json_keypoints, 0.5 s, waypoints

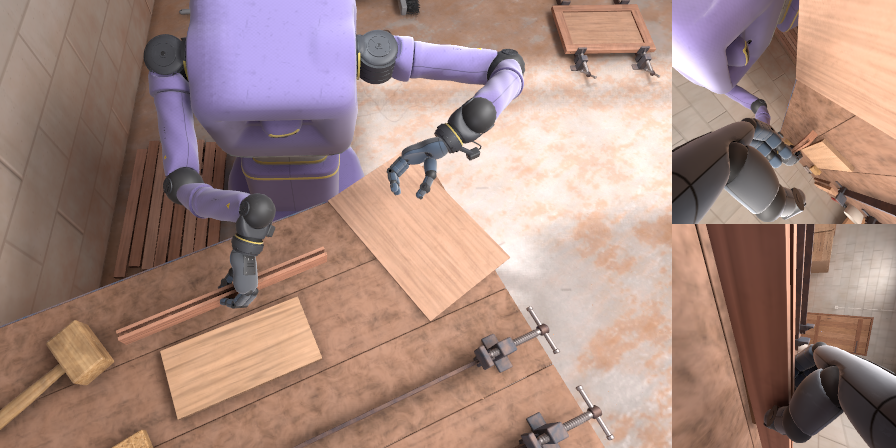R 721 -94 91, 29 -71 -64, 92 39 -2, 16, tips 17 18 106, 26 49 107, 7 49 107. L 542 292 214, 89 -36 -27, 43 84 33, 38, tips 17 -14 105, 26 -67 106, 7 -67 106. Camera 1033 121 1079, -43 2 -90, 3 100 1
{"right": {"points": [685.7, -9.0, 167.4, 704.6, -101.2, 90.9, 737.2, -87.2, 90.3], "thumb": [16.8, 17.7, 105.6], "index": [26.3, 48.8, 106.9], "middle": [7.2, 48.8, 106.9]}, "left": {"points": [434.3, 335.1, 247.2, 554.1, 316.6, 223.9, 529.0, 268.3, 204.7], "thumb": [16.8, -13.5, 105.2], "index": [26.3, -66.8, 106.3], "middle": [7.2, -66.8, 106.3]}}

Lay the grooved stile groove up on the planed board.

{"right": {"points": [760.0, 29.7, 150.7, 787.7, -58.3, 73.4, 806.4, -49.8, 73.2], "thumb": [20.7, 52.3, 92.6], "index": [26.3, 26.3, 93.4], "middle": [7.2, 35.3, 100.4]}, "left": {"points": [433.7, 335.1, 247.4, 553.5, 316.7, 224.3, 528.3, 268.1, 204.9], "thumb": [16.9, -13.2, 105.3], "index": [26.3, -67.4, 106.3], "middle": [7.2, -67.4, 106.3]}}
